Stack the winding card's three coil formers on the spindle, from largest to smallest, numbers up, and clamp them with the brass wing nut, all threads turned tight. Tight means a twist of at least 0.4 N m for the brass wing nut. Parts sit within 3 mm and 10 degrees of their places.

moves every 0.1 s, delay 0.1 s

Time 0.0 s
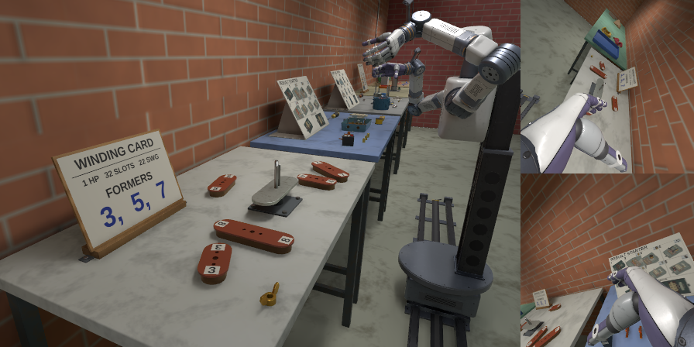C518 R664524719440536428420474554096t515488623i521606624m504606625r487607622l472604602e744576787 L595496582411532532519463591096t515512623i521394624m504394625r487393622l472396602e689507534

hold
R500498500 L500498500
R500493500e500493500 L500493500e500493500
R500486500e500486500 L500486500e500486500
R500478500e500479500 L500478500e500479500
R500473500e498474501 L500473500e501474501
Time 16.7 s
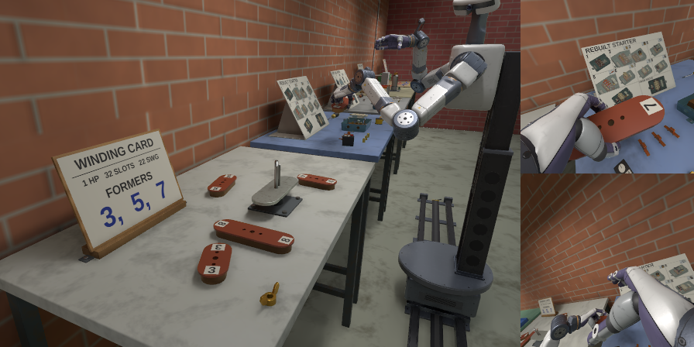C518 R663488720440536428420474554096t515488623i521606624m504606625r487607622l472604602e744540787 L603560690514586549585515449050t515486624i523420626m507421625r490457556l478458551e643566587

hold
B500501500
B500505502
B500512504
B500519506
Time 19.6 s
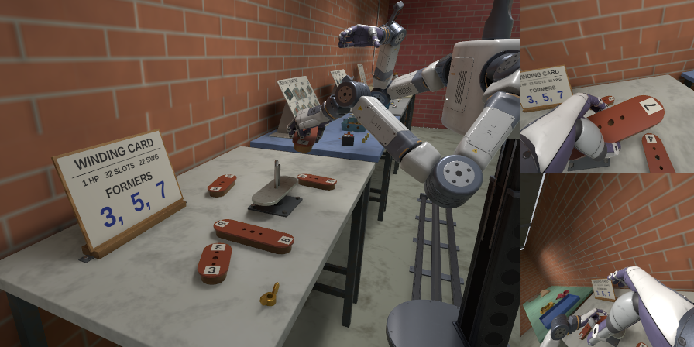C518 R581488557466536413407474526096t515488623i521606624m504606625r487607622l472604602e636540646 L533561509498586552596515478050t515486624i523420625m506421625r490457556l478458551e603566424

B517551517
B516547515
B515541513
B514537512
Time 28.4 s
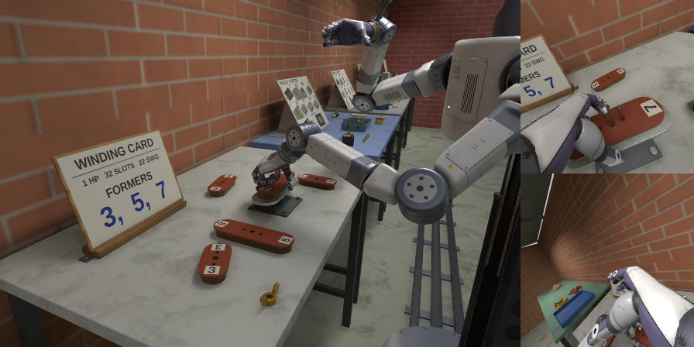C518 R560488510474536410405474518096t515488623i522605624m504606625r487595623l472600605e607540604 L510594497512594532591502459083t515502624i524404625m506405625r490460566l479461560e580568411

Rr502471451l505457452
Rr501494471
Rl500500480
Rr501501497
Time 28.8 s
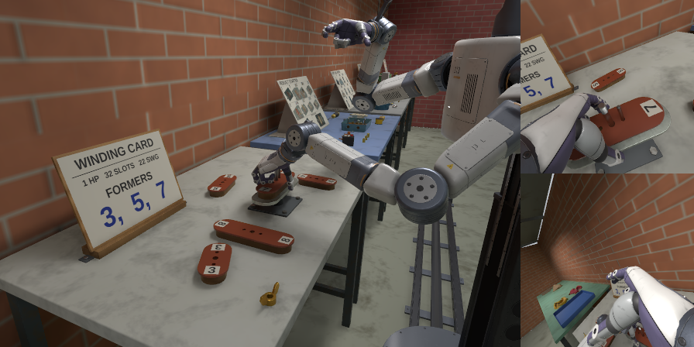C518 R560488510474536410405474518096t515488623i524605624m506606625r490540568l478539563e607540604 L510594497512594532591502459083t515502624i524404625m506405625r490460566l478461560e580568411

R496504501t500510501i500492501m500489500r500501498l501500498 L499497499
R489512504501501499500 L498490497
R480522507503501498500t500508501i500493501m500495500 L498482494503499501500
R472531510504501498500i500499500m501500500 L498477492507499503500
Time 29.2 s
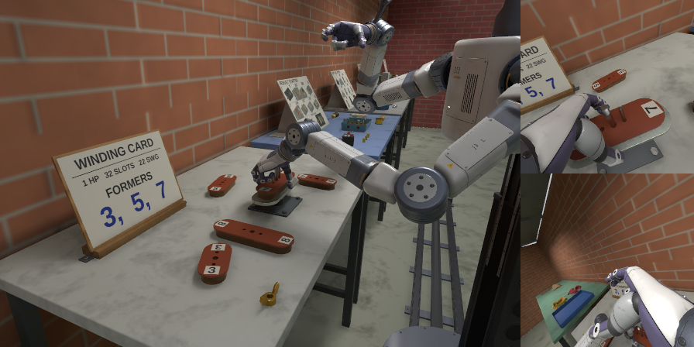C518 R558490510473536411405474518088t515495624i524599625m506598625r490540566l479539560e608542604 L509592497512594532591503459083t515502624i524404625m506405625r490460566l478461560e580568411

R467537511505502498500t500508501i500495500m500496500r500500499l500500499 L497478487512498504500e508503479
R463542512505502497500t500501500i500498500m500498500r500499500 L495481481516498506500
R461543513505502497500i500499500r500500501 L491488470518497507500
R460544513505502497500m500501500r500500501 L487496457517496509500
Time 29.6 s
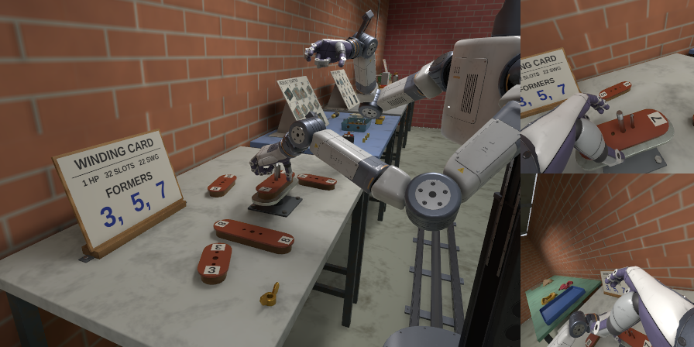C518 R545505515473543414404476518079t515501625i524594626m506595625r490540566l479539559e613547604 L508583492505588547592515463083t515502624i524404625m506405625r490460566l478461560e582568405

R460544514505503497500l500500501 L483502447516496510500
R461544513505503497500t500499500 L481506443516496510500
R460544514505503498500 L480508442515495510500
R460544513505502498500 L480509442514495509500
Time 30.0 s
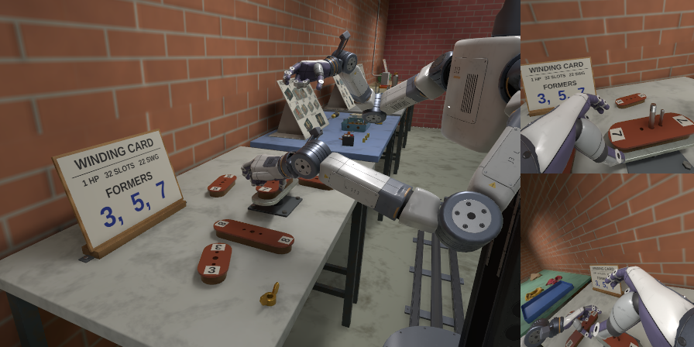C518 R530522521472549417404479519082t515498624i524595626m506596625r490540566l478539560e616552603 L501583473492576565590533472083t515502624i524404625m506405625r490460566l478461560e592572392

R460545514505502498500 L480508443511495507500
R461544514505502497500 L479508443509495505500
R461544514505503498500 L479507444507495503500
R461543513505503498500e488511485 L480507445505495502500
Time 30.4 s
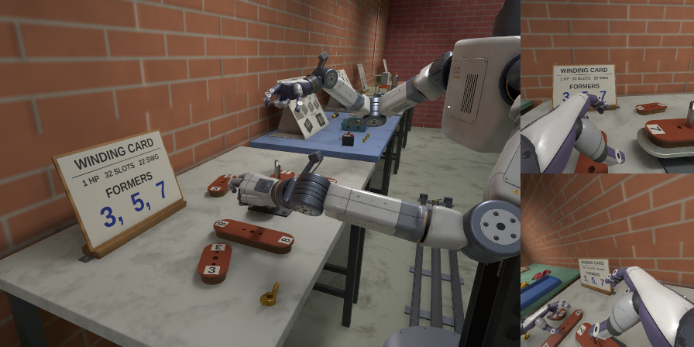C518 R515539526472555421404481520082t515498624i524595626m506596625r490540566l478539560e614556600 L492586452481565574588544484083t515502624i524404625m506405625r490460566l478461560e598573384

R461544513504503498500 L480506445503495500500
R460544513504503498500 L479506445500495498500
R460544514504503498500 L478505445498495496500
R460544514504503499500 L478505445497495494500
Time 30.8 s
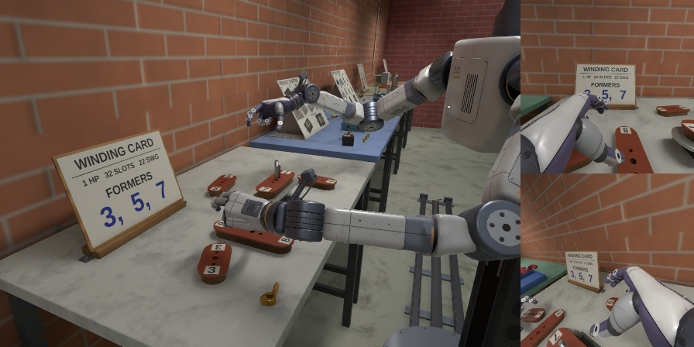C518 R500556532471560425404482522082t515498624i524595626m506596625r490540566l478539560e610559594 L484588431476563574589544491083t515502624i524404625m506405625r490460566l478461560e598573383

R460544514504503499500 L479507447496496492500
R461543513504502499500 L480510452495496489500
R461543514504502499500 L483513463495496486500
R461544514504503499500 L488516477495496484500
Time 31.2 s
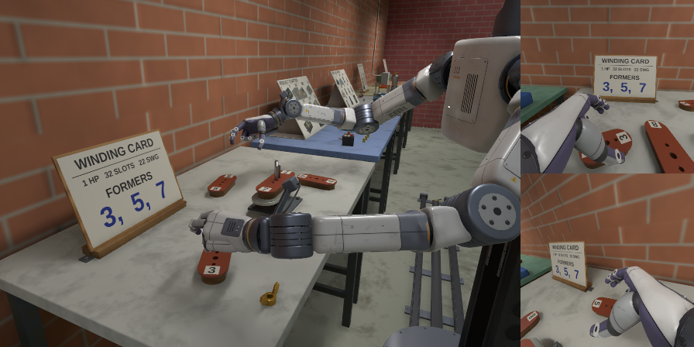C518 R485573537471564429404483524082t515498624i524595626m506596625r490540566l478539560e602560587 L476591411480569570594533494083t515502624i524404625m506405625r490460566l478461560e590565382

R463544512504503498500 L492515492495497484500
R466544508506503496500 L496513500496498487500
R474539504507502494500 L498509501497499491500
R483531499508502494500 L500506501498499494500
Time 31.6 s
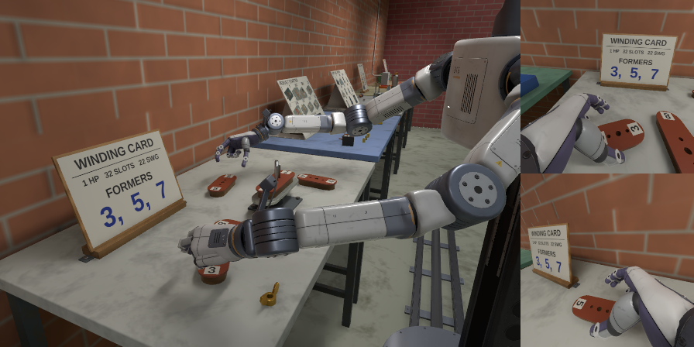C518 R471590541471569434404485525082t515498624i524595626m506596625r490540566l478539560e591559576 L474597408491575566599514496083t515502624i524404625m506405625r490460566l478461560e583557384

R491522497507502494500
R496512497
R498505499502501498500
L500500500
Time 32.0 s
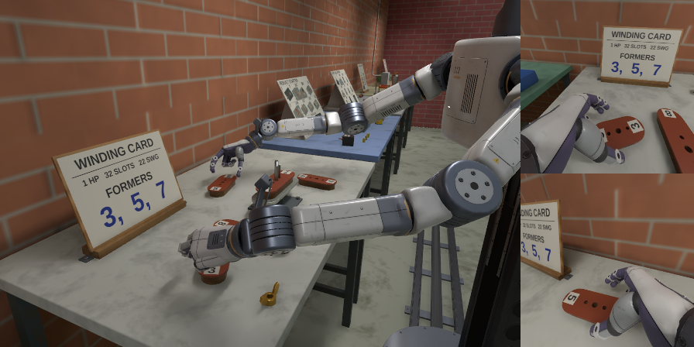C518 R468598541475576440404489526082t515498624i524595626m506596625r490540566l478539560e585556569 L474598408494576564599511497083t515502624i524404625m506405625r490460566l478461560e581556384

hold
hold
hold
R500503499502500499500
R499506497505500499500
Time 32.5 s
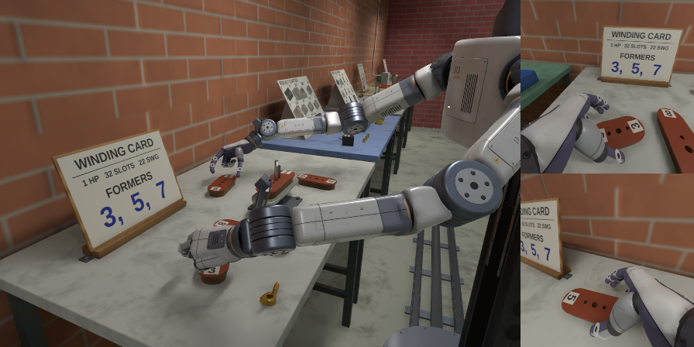C518 R468598540475576440404490526082t515498624i524595626m506596625r490540566l478539560e584556568 L474598408494576564599511497083t515502624i524404625m506405625r490460566l478461560e581556384

R497511494508500498500
R496514491509501498500
R496515490509501498500
R497515491508501498500
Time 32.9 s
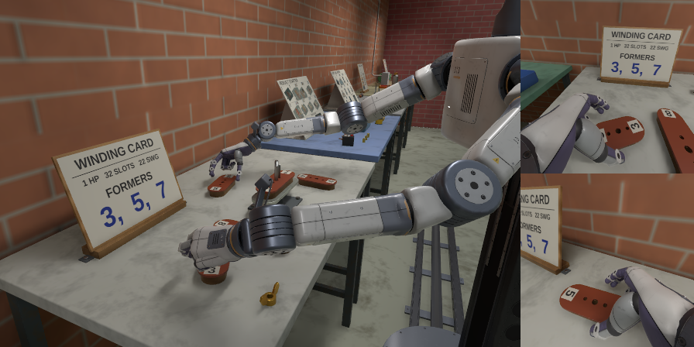C518 R467602539477581447404490526082t515498624i524595626m506596625r490540566l478539560e583555566 L474598408494576564599511497083t515502624i524404625m506405625r490460566l478461560e581556384

R497512494
R498508496503501499500
hold
hold
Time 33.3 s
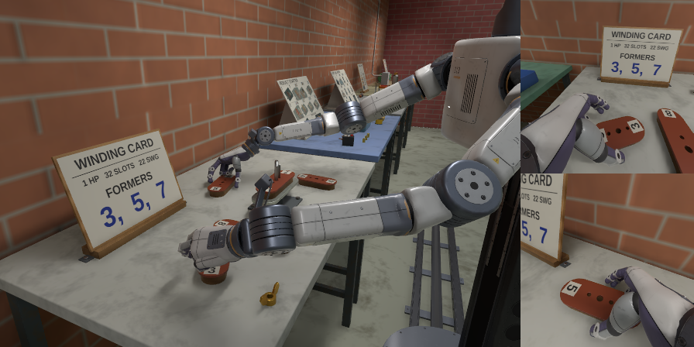C518 R466607537478586453404490526082t515498624i524595626m506596625r490540566l478539560e580554562 L474598408494576564599511497083t515502624i524404625m506405625r490460566l478461560e581556384

hold
Rt500506500i500495500m500494500
Rt500512500i500489500m500488500
Ri500489500m500488500
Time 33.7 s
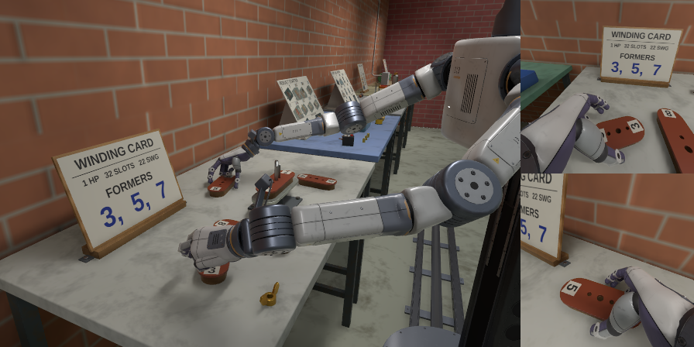C518 R466607536478586454404490526077t515501625i524593626m506593625r490540566l478539560e580554562 L474598408494576564599511497083t515502624i524404625m506405625r490460566l478461560e581556384

Rt500511500i500489500m500488500
Rt500510500i500489500m500488500
Rt500503500i500499500m500499500r500500499l501500499
Rt501511500i499495500m500499499r500500497l501500497
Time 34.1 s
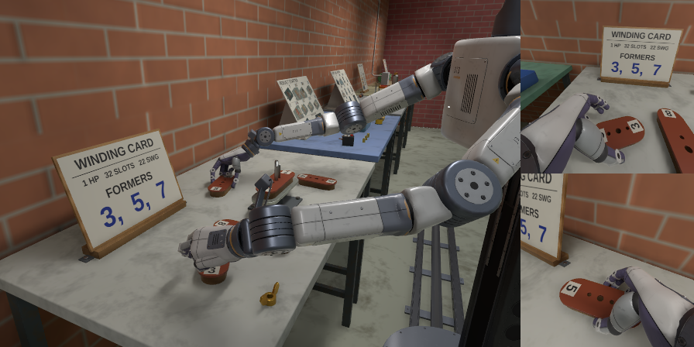C518 R466607536478586454404490526056t514509625i524583626m506578626r490540566l478539560e580554562 L474598408494576564599511497083t515502624i524404625m506405625r490460566l478461560e581556384

Rt502520498i499492499m500497498
Rt502520498i499489499m500494498r500500497l501500497
Rt502521497i499485499m500490498r500500497l501500497
Ri498483498m500489498r500500497
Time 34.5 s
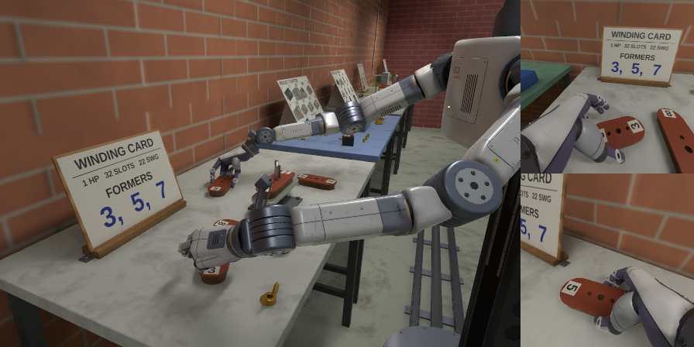C518 R466607536478586454404490526054t515513624i524585626m506580625r490540563l479539557e580554562 L474598408494576564599511497083t515502624i524404625m506405625r490460566l478461560e581556384

Rr500500497l500500498
Rt502520497r500500497l500500498
hold
R500497500i499486499m500492498r500501497l500501498
R500492500
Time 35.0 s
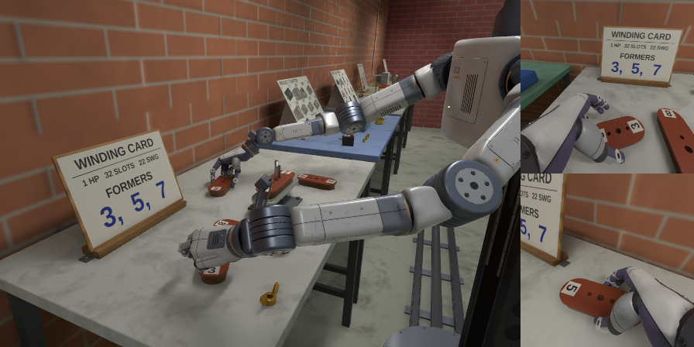C518 R466607536478586454404490526053t515512624i524584625m506578625r490540559l479539553e580554562 L474598408494576564599511497083t515502624i524404625m506405625r490460566l478461560e581556384

R501483499e503501507
R504475497501501500500 L500500500
R512469492501502501500t503521497r500501499l500501499
R522467484500503501500
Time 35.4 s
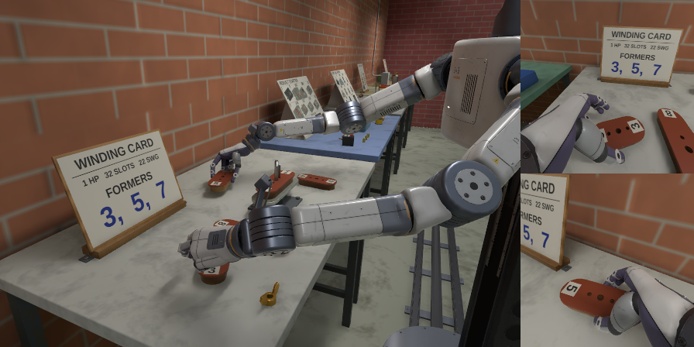C518 R466601536478586455404489527053t515513624i524584625m506578625r490541557l479540552e581555564 L474598408494576564599511497083t515502624i524404625m506405625r490460566l478461560e581556384

R532466477500503501500
R537465473500503501500t502521497i499485498r499501499l500501499
R540464471500504501500e518512515
R541464470500504501500
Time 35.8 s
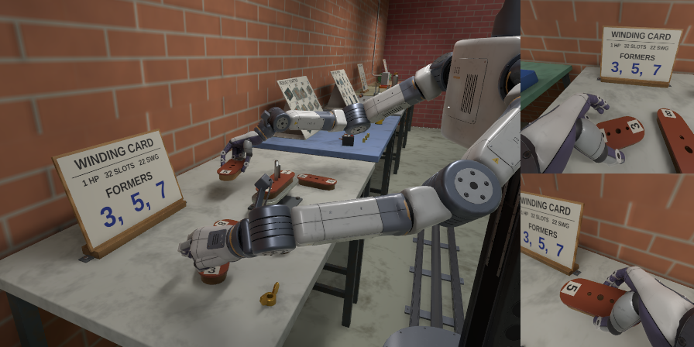C518 R478588528474586456406487531053t515513624i524584625m506578625r490542556l478542551e588558574 L474598408494576564599511497083t515502624i524404625m506405625r490460566l478461560e581556384

R541464470500504501500
R540463470500504502500
R540464469500504501500
R541466469501503501500
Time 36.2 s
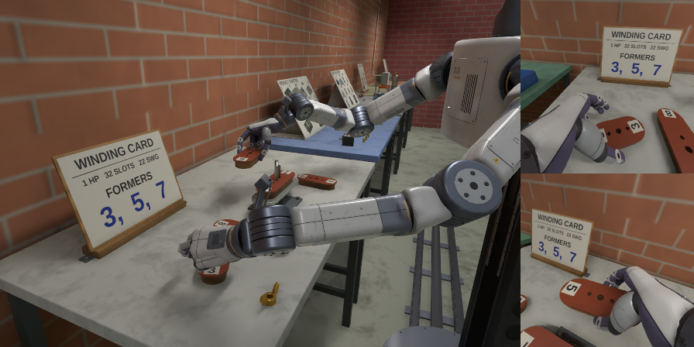C518 R493574516469586458408485537053t515513624i524584625m506578625r490542556l478542551e593561577 L474598408494576564599511497083t515502624i524404625m506405625r490460566l478461560e581556384

R540473470501503501500e498504492
R537483472500503501500
R530495477500503500500e498501495
R521506483e496489507
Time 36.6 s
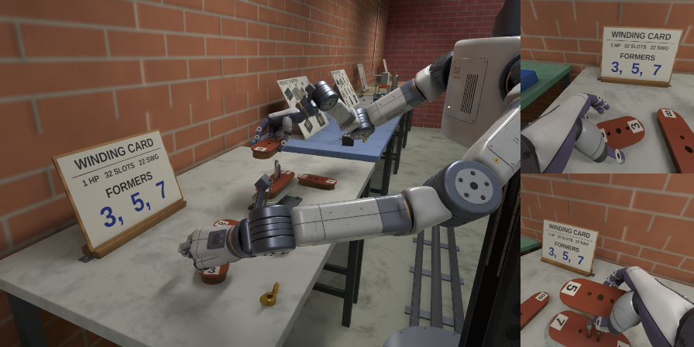C518 R507565506465585461411483541053t515513624i524584625m506578625r490542556l478542551e593563575 L474598408494576564599511497083t515502624i524404625m506405625r490460566l478461560e581556384

R511511491501501500500e495482513
R505510497e496485512
Re498492506
R501502500
